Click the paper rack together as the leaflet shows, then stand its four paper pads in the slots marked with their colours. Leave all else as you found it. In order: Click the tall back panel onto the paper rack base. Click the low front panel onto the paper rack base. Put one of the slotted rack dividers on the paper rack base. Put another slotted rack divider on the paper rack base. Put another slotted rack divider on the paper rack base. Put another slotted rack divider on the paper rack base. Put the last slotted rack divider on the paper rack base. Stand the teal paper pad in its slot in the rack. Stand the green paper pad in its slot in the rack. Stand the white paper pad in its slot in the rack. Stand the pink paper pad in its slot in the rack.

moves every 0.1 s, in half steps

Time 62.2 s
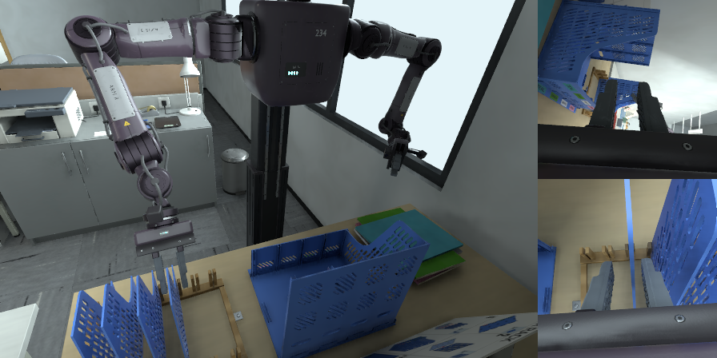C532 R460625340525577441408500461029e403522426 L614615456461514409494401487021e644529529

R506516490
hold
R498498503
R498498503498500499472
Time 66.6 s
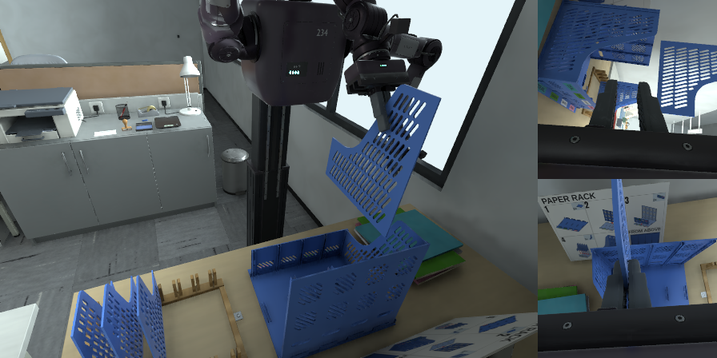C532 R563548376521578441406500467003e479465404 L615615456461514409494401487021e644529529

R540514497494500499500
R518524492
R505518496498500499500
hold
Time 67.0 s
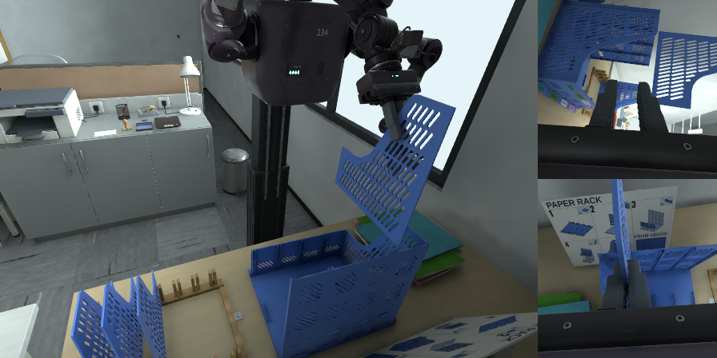C532 R568552375521577439406500467003e487467404 L615615456461514409494401487021e644529529

R496498503
hold
hold
hold
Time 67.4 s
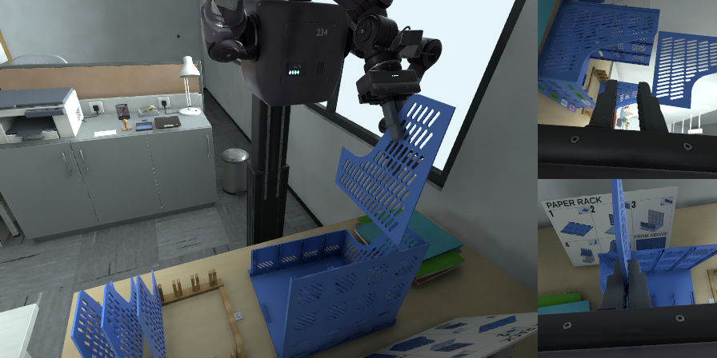C532 R568552375521577439406500467003e488467404 L615615456461514409494401487021e644529529

R494498499
hold
hold
hold
hold
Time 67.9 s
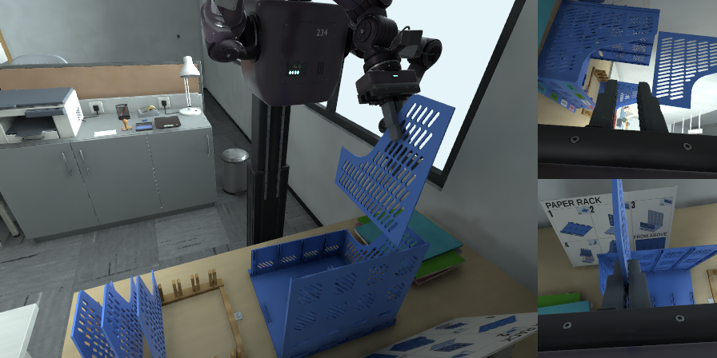C532 R567552375521577439406500467003e487467404 L615615456461514409494401487021e644529529

R495506504
R494518503498502499500
R495530502
R496540503
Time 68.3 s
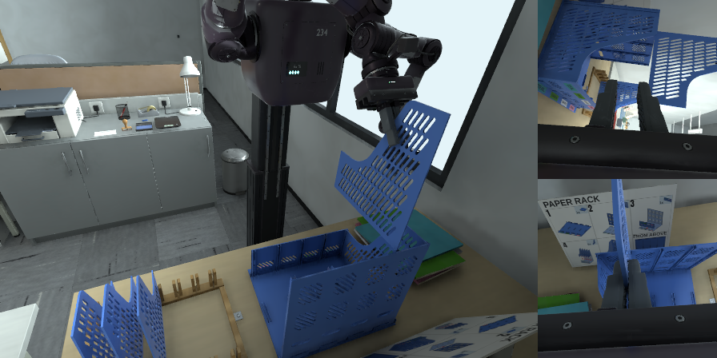C532 R567556375521576439405500468003e489468403 L615615456461514409494401487021e644529529

R497560501
R497578501
R497586501e538540485
R496588500e539542487
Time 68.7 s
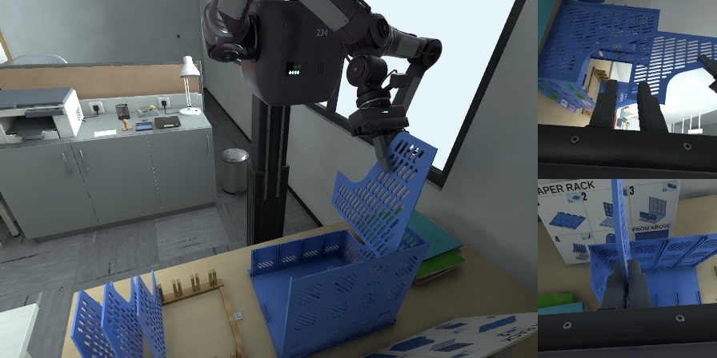C532 R567572375521576439405500468003e496475400 L615615456461514409494401487021e644529529

R496588500e538548485
R497588501e538552485
R497582501e538550489
R496574500
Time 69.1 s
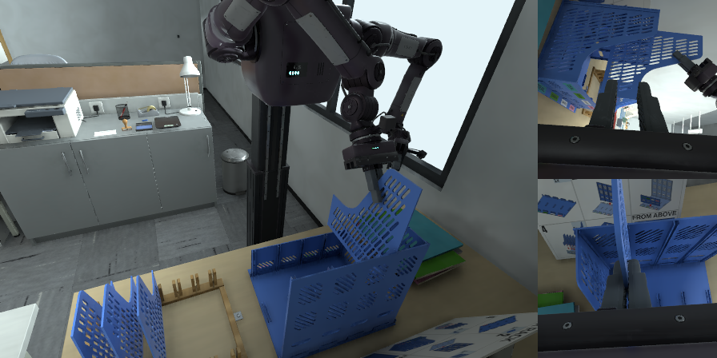C532 R567592375521576439405500468003e504486397 L615615456461514409494401487021e644529529

R496556500
R497538501
R497526501
R497520501e503526490
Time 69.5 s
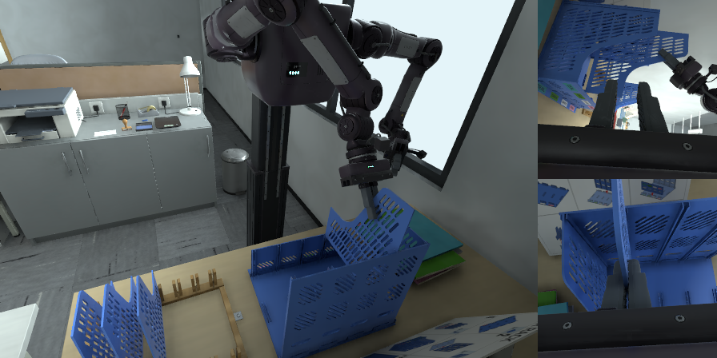C532 R567602374521576439405500468003e508493396 L615615456461514409494401487021e644529529

R497510501498500499500
hold
hold
R497520501
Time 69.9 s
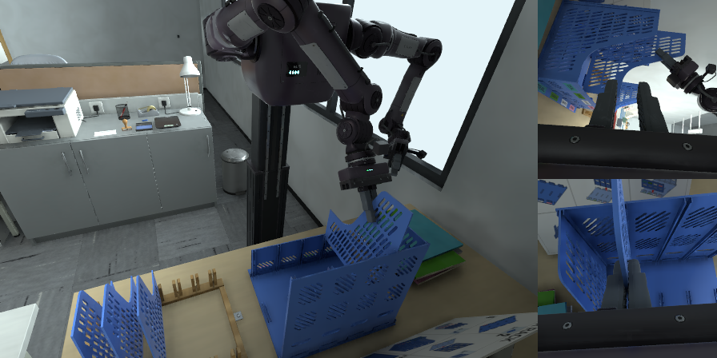C532 R567603374521576439405500468003e507495394 L615615456461514409494401487021e644529529

R497544501e506546490
R497568501498498499500e493580476
R498578499e483600472
R496578500e485594482
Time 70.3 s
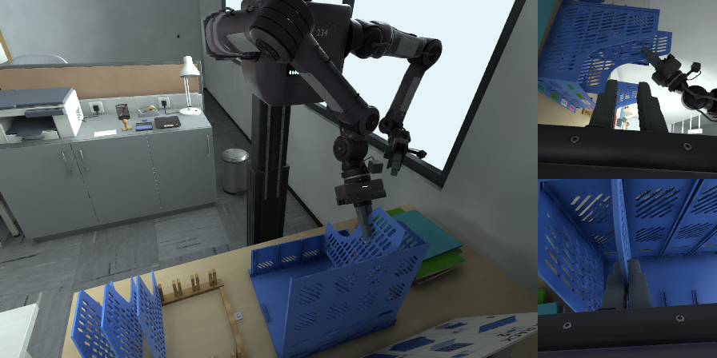C532 R567617375521576439406500467003e506511390 L615615456461514409494401487021e644529529

R496570500e491576491
R497548501e495552497
R499530502500500500522e495534497
R499512502
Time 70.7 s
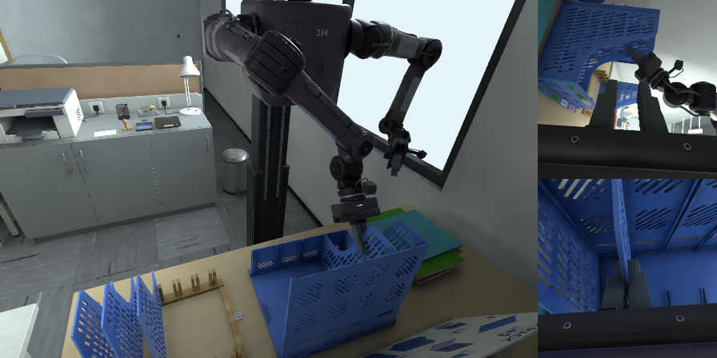C532 R567629374521576439406500467003e504523389 L615615456461514409494401487021e644529529

R496506503
hold
hold
hold
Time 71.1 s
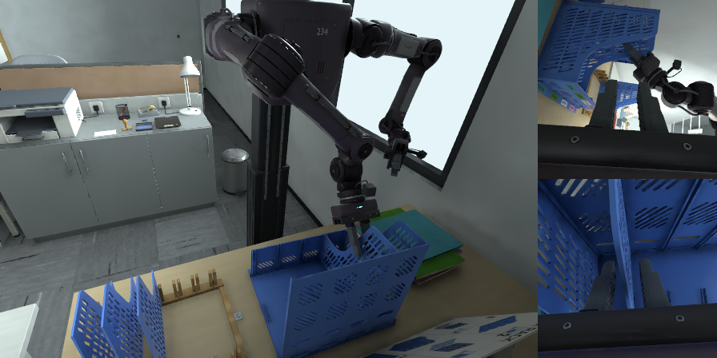C532 R567630374521576439406500467025e504524389 L615615456461514409494401487021e644529529

hold
hold
hold
hold
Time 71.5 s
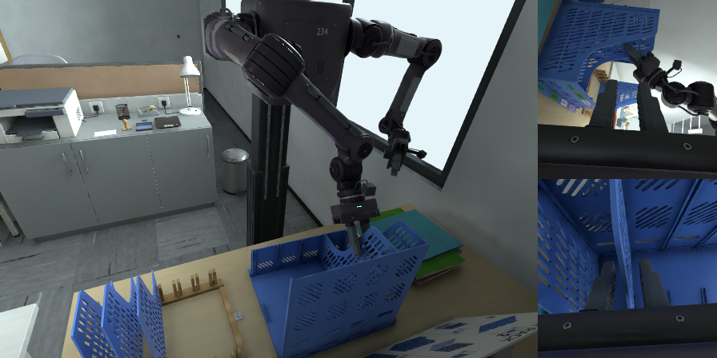C532 R567630374521576439406500467025e504524389 L615615456461514409494401487021e644529529

R492480514
R488462530
R483448543
R479444546500500500504
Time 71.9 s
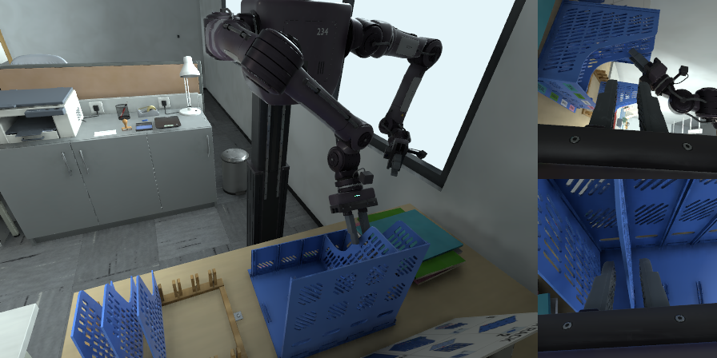C532 R565623380521576439406500467025e503521388 L615615456461514409494401487021e644529529

R470454534
R460470519503500499500
R439482503506498501500e452472483
R416490490508496502500e424468476
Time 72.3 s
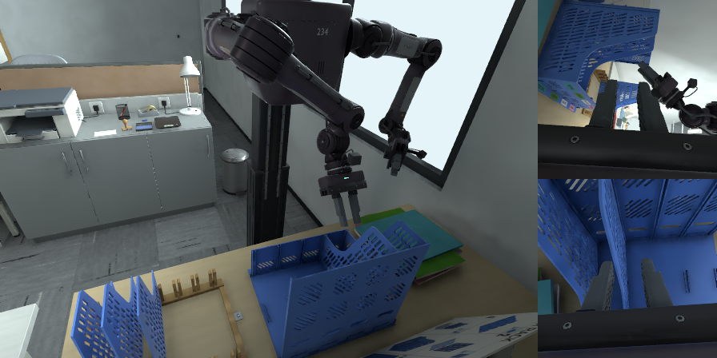C532 R557615385522578441406501466029e497516386 L615616456461514409494401487021e644529529

R401492481508496502500e401464477
R394492477508498502500e383468483
R394494477508498502500e356492491
R395496475508498502500e329512507
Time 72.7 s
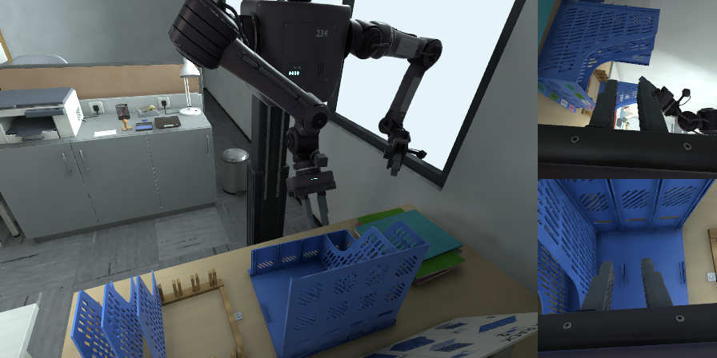C532 R535614380522581446407501464029e470510382 L614615456461514409494401487021e644529529

R394496473506500501500e316528530
R393498470503500502500e320534555
R394498468503500502500e331536584
R395496467e346534604
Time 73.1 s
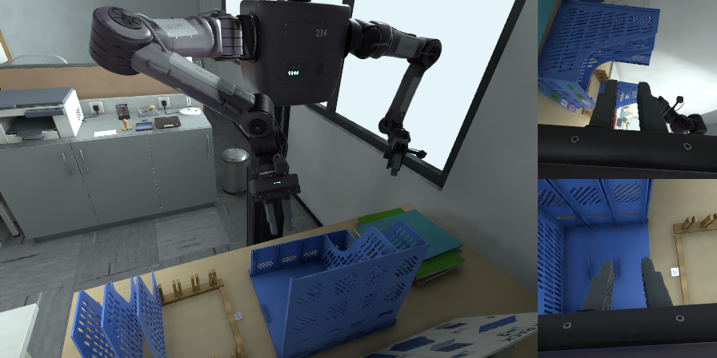C532 R512613373521584449407501464029e431517394 L614615456461514409494401487021e644529529

R393496466499500502500e368532617
R392498463e399518615
R395498462497500501500
R398498461496500500500
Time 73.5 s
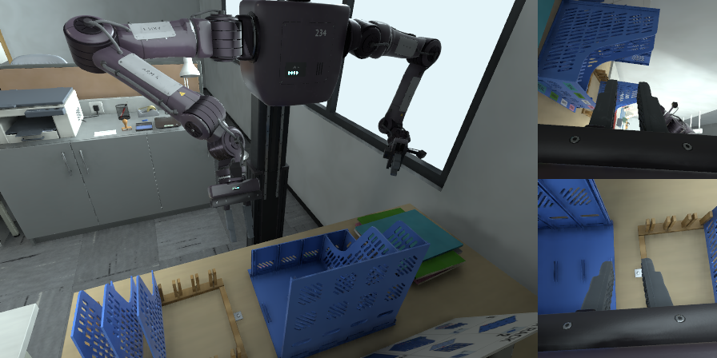C532 R492613366520584449407501464029e407521419 L614615456461514409494401487021e644529529

R398500461496498500500
R397500459495498497500
R398502457493500496500
R402502454492498498500e487502552
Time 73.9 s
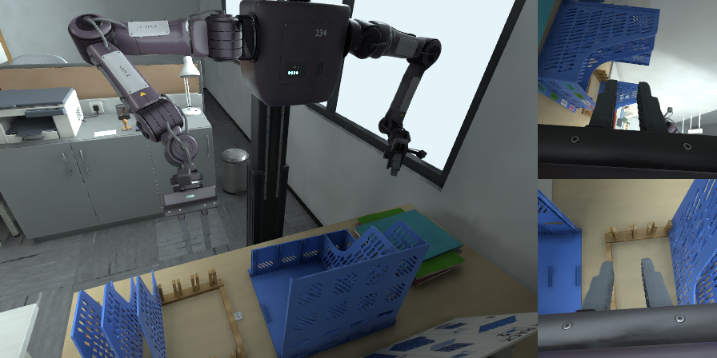C532 R469613357521582446407501464029e399521437 L614615456461514409494401487021e644529529

R406504450492498498500e493504533
R412506448493498496500e497504517
R429506456493498496500
R450502467
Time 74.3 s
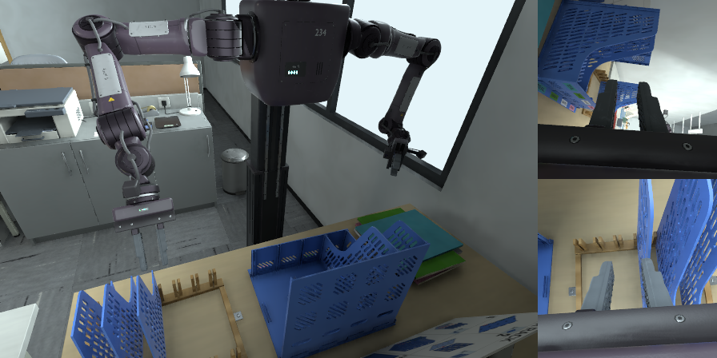C532 R448614345525577442408501462029e398522442 L614615456461514409494401487021e644529529

R474500485497500501500
R492498498497500501500
hold
hold
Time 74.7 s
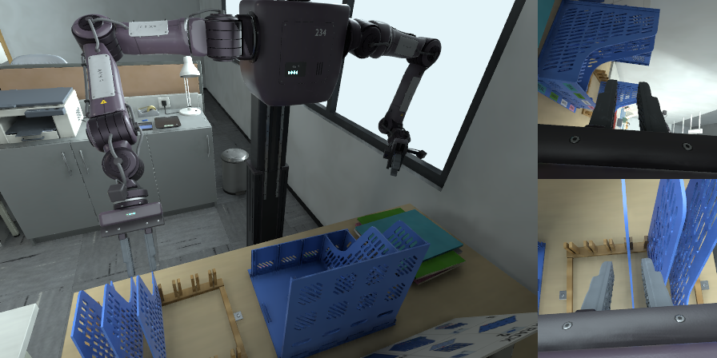C532 R444615343525577441408500461029e398522442 L614615456461514409494401487021e644529529

hold
hold
R502500501
hold
R501498503
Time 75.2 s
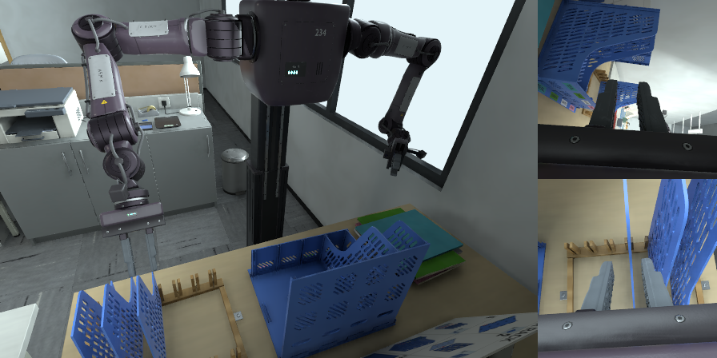C532 R445615343525577441408500462029e398522442 L614615456461514409494401487021e644529529

hold
R501498503
hold
R501506498
R506518490
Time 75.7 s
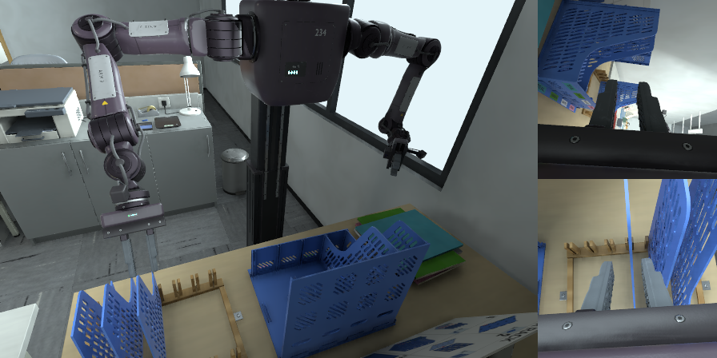C532 R445616342525577441408500462029e398522441 L614615456461514409494401487021e644529529

R509530480
R511538472
R512540470
R512536475
